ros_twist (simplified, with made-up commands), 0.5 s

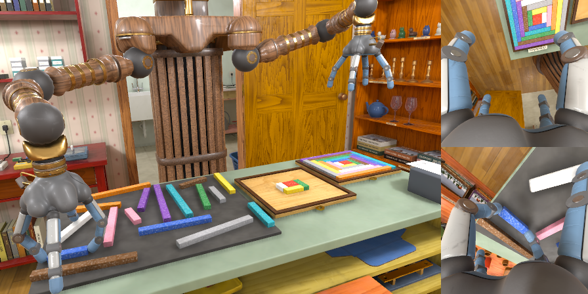R 782 -490 29, 0 0 -100, 1 100 0, 78, tips 0 -49 179, 139 0 164, 0 49 179, -136 0 165. L 465 552 298, 0 0 -100, 57 -82 0, 195, tips 0 110 179, 110 0 179, 0 -110 179, -110 0 179. Camera 1461 -349 418, -91 30 -27, 32 95 -4

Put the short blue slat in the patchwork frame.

right_twist: {linear: {x: -0.006, y: 0.018, z: 0.065}, angular: {x: 0.00, y: 0.00, z: 0.00}}
right_gripper: {position: 0.063}
right_thumb: {thumb_x: 0.000, thumb_y: 0.000, thumb_z: 0.000}
right_index: {index_x: -0.003, index_y: 0.000, index_z: 0.002}
right_middle: {middle_x: 0.000, middle_y: 0.000, middle_z: 0.000}
right_ring: {ring_x: 0.011, ring_y: 0.000, ring_z: 0.008}
left_twist: {linear: {x: 0.000, y: 0.000, z: 0.000}, angular: {x: 0.00, y: 0.00, z: 0.00}}
left_gripper: {position: 0.195}
left_thumb: {thumb_x: 0.000, thumb_y: 0.000, thumb_z: 0.000}
left_index: {index_x: 0.000, index_y: 0.000, index_z: 0.000}
left_middle: {middle_x: 0.000, middle_y: 0.000, middle_z: 0.000}
left_ring: {ring_x: 0.000, ring_y: 0.000, ring_z: 0.000}
